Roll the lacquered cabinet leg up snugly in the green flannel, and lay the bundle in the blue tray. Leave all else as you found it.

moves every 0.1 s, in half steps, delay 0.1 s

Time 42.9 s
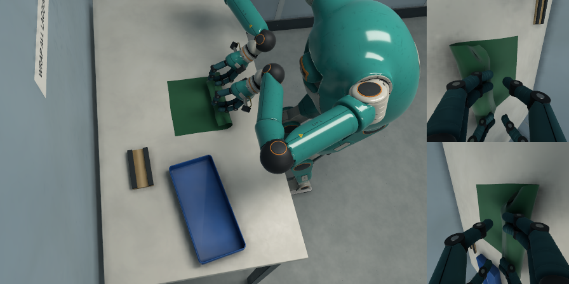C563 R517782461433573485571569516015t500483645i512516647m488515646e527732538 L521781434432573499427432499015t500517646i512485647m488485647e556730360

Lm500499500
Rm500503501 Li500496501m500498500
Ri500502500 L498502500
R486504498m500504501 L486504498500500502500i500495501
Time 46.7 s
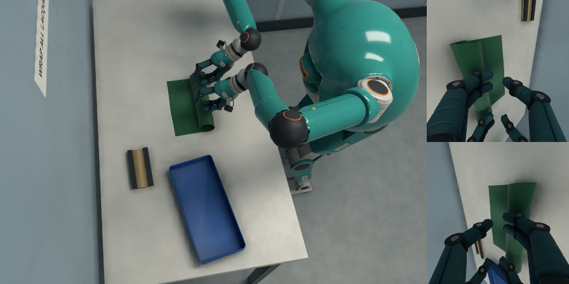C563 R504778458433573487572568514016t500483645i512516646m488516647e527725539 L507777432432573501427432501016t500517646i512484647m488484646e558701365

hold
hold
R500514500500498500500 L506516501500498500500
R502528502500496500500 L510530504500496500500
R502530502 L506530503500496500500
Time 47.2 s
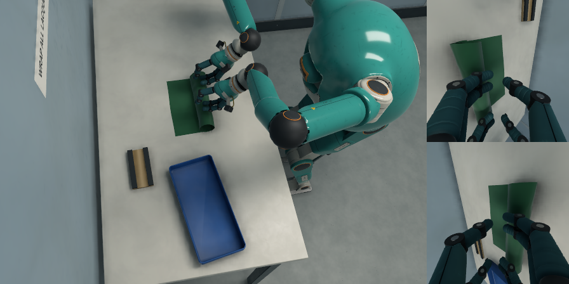C563 R504779458433573486572568515016t500483645i512516646m488516647e527726539 L507778432432573501427432501016t500517646i512484647m488484646e557702365

R496522501 L498520500
R482512497 L483510495
R468504495 L467506493i500496501e498500502
R460502495500500502500m500506502 L457504493500500502500e498498502
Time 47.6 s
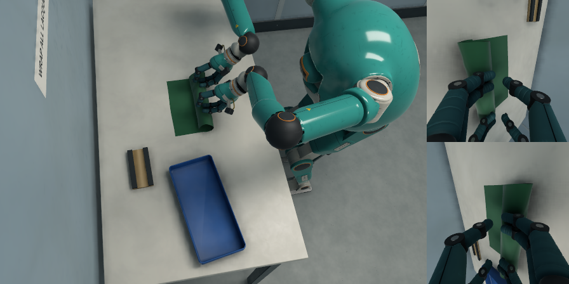C563 R503783458433573485571568515013t500483645i512514645m488512645e527729540 L506782432432573500427432500013t500517646i512488646m488486645e556705366

R460502495499500508500i500503502 L457502493501500506500i500494502m500497502e496504501
R464500496497500516500i500504502m500507502 L461502494500500514500i500493502m500496502
R466498496496500524500m500507503 L463500492500500524500i500492502
R470500497493500529500m500507502 L467502492499500530500i500492502
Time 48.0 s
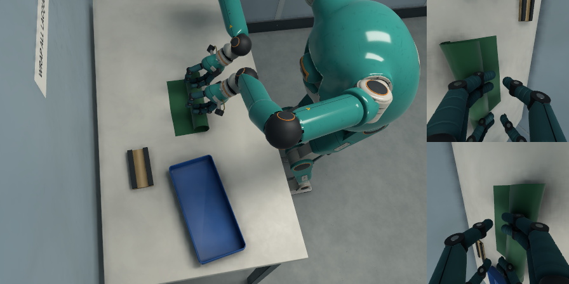C563 R495782457429569485567573515014t500483645i512515646m488513646e527729540 L498781431428569500431428500013t500517646i512487646m488485646e555706367

R472502497493500531500i500503501m500507502 L469502493498500534500i500493501m500496501
R472502497493500529500 L468502495499500530500
R468502497496500524500 L466502494500500524500i500494501e493524505
R464504496498500514500 L461504494502500514500m500498500
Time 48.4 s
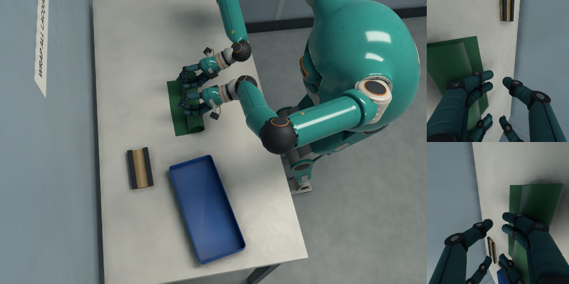C563 R489781456418554482552584511015t500483645i512516647m488514646e527733539 L491780430415553499447415500016t500517646i512484647m488484647e554712366

R460506495499500506500m500507501 L457504493501500506500
R458506495i500499499m500506501 L457504493m500500499
R458504495 L457506493m500502500
R460506495i500498499 L457506493i500498500m500502500e494504511
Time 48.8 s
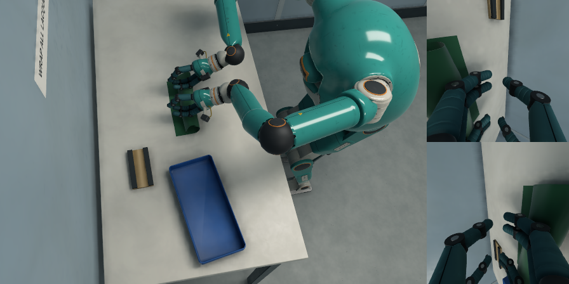C563 R480780455413546481545589509017t500483645i512518647m488516647e527734538 L481779429411546500454411500018t500517646i512482647m488482647e553714367

R462506496 L459504493e494498513
R476504498 L472500495i500499500e497502506
R492498501m500503500 L490492498i500502500
R502484502 L500478500500500500500i500504500
